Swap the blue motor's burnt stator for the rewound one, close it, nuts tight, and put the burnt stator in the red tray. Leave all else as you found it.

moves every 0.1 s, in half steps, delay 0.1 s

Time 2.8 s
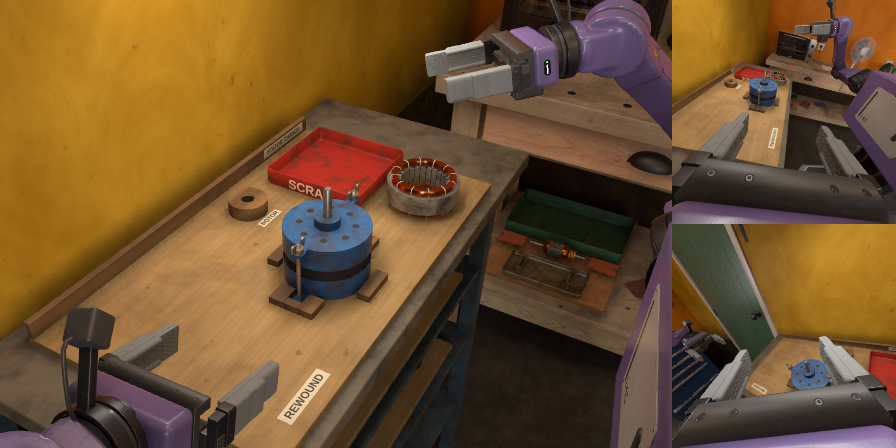C536 R530592453403519487489513599094e644637481 L476618363544528585589497455094e515594261

hold
R495502502497502497500
R487504505491508490495
R474508508484514482500
R465510511477520477494
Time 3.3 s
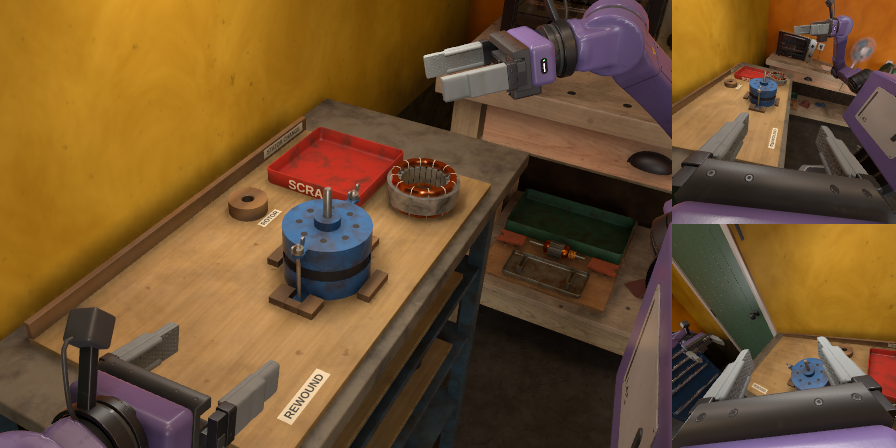C536 R529593454403522488492516598089e643636481 L476618363544528585589497455094e515594261

R458512512475522473500
R456514511473524473500
R457516507471526472500
R459518504470528474495
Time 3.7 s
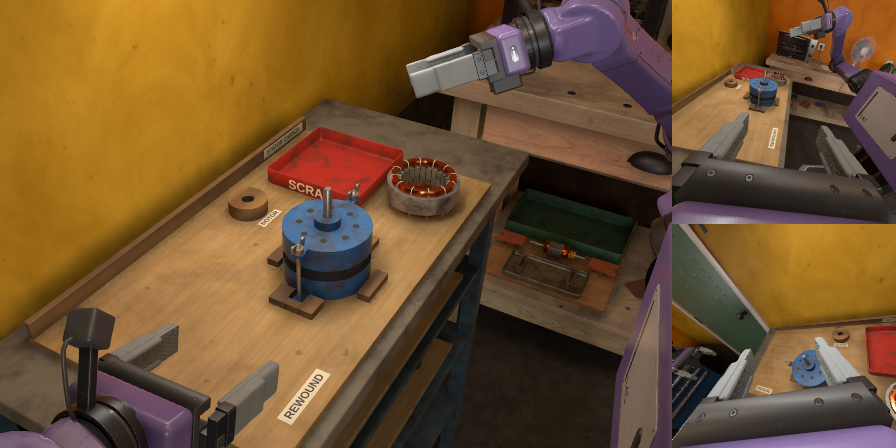C536 R522595455406535496508531595083e635627485 L476619363544528585589497455094e515594261

R461520500472528475500
R461520498472528475500
R462522496472530475500
R465522495472530475494
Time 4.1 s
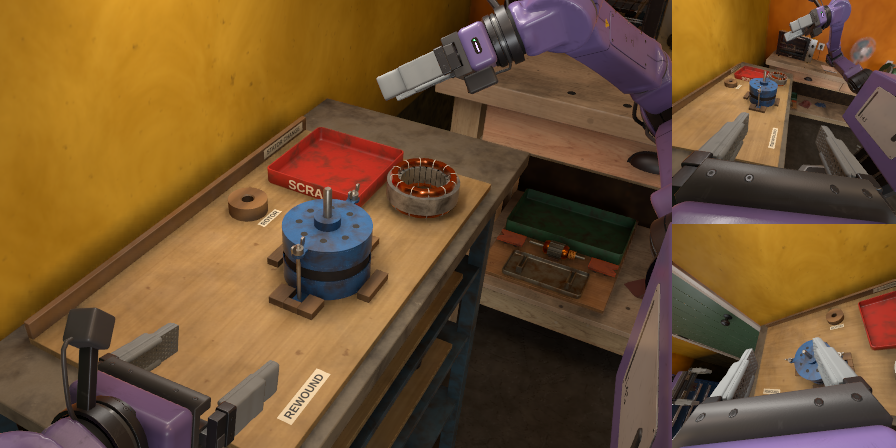C536 R515598456413549503528544585078e625618488 L476618363544528585589497455094e515594261

R466526492474532475500
R469526491474532475495
R470528489476532476500
R472526490477532477500
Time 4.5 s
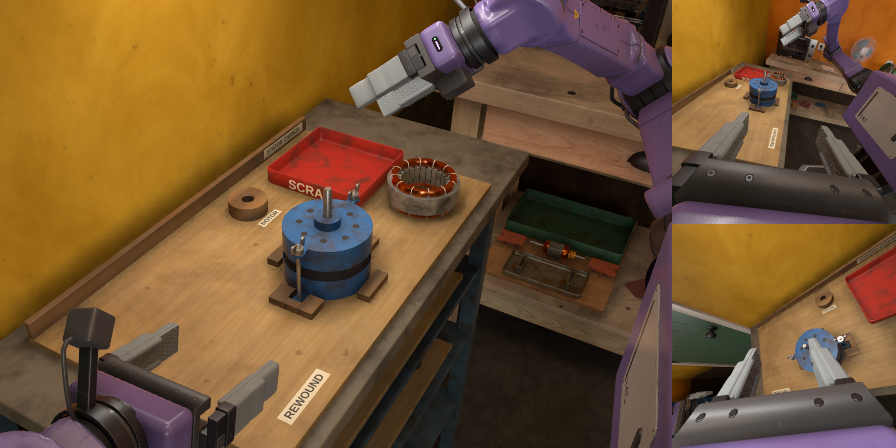C536 R510602454423563510550551571067e615610488 L476619363544528585589497455094e515594261

R473528488477534477500
R474528489477534477495
R475530487477536477500
R478530486480536476500
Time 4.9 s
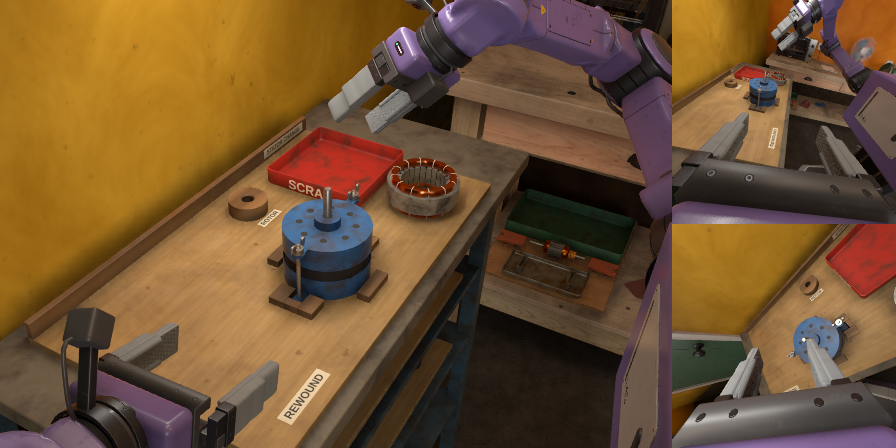C536 R505607452434574514569551552062e605603487 L476618363544528585589497455094e515594261

R479530484480536476500
R480530485482536477494
R480528485482538477500
R480528485482538477495
